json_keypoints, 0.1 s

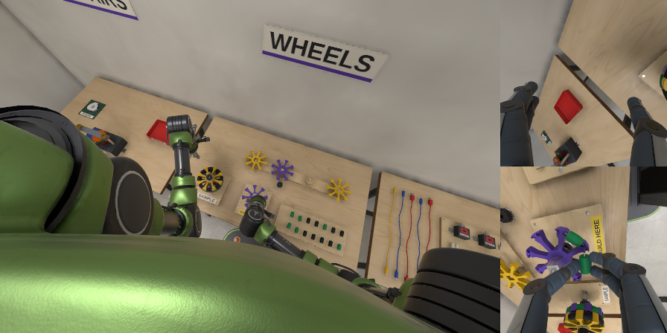R 286 61 121, 14 17 -98, -97 22 -11, 11, tips 0 -13 145, 12 16 147, -12 15 147. L 488 404 217, 51 23 -83, -75 -34 -56, 126, tips 0 75 145, 12 -74 147, -12 -74 147. Base. Camera 89 17 1033, 39 11 -91, 27 -96 0
{"right": {"points": [268.2, 40.5, 237.6, 300.8, 57.1, 122.2, 270.3, 63.9, 118.9], "thumb": [0.0, -12.7, 145.2], "index": [11.5, 16.2, 146.6], "middle": [-11.5, 15.3, 146.7]}, "left": {"points": [427.0, 376.5, 316.0, 433.2, 379.3, 175.7, 543.5, 429.1, 257.6], "thumb": [0.0, 75.2, 145.4], "index": [11.5, -74.1, 146.5], "middle": [-11.5, -74.1, 146.5]}, "base": [0.0, 0.0, 0.000]}

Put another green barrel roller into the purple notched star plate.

{"right": {"points": [267.6, 44.4, 224.3, 293.6, 65.9, 108.7, 274.0, 68.9, 106.6], "thumb": [0.0, -5.1, 142.5], "index": [11.5, 9.4, 144.7], "middle": [-11.5, 7.7, 144.1]}, "left": {"points": [427.0, 376.8, 315.8, 433.3, 379.6, 175.5, 543.5, 429.4, 257.5]}, "base": [-0.3, 0.1, 0.000]}
